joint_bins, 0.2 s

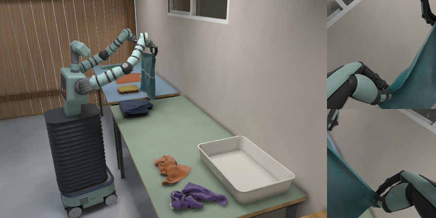R joints 109 40 -34 50 98 -103 49, 670 -138 493, 13 17 -98, 95 25 17, 0, tips 15 37 103, 18 50 104, 3 38 105. L joints 110 34 -31 49 93 -104 52, 668 93 494, 14 -17 -98, -95 26 -18, 1, tips 13 -30 105, 18 -43 106, 3 -44 105. Torso joints 227. Base. Camera -311 -2133 939, 43 82 -38, 88 -48 -3

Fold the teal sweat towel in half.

127 129 128 128 128 128 127 0 128 128 128 128 128 128 128 128 128 129 127 127 126 127 128 128 0 128 128 128 128 128 128 128 128 128 128 128 123 128
